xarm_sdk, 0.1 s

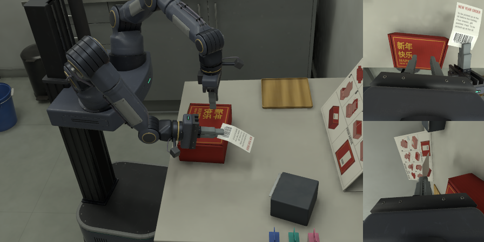R 551 -308 969, 94 30 -19, -21 1 -98, 0. L 510 -195 1007, 0 0 -100, 7 -100 0, 35. Base. Camera 817 -1382 1885, -27 74 -61, 96 26 -10
right.set_servo_cartesian([550.6, -308.1, 968.8, -101.2, 4.3, -73.3])
right.set_gripper_position(2)
left.set_servo_cartesian([509.6, -194.5, 1006.8, -179.8, 0.2, 3.8])
left.set_gripper_position(272)
base.move(0.0, 0.0, 0.0)

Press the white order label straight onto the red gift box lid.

right.set_servo_cartesian([515.2, -277.4, 968.6, -101.4, 4.4, -71.1])
right.set_gripper_position(3)
left.set_servo_cartesian([509.7, -194.6, 1006.8, -179.8, 0.1, 3.8])
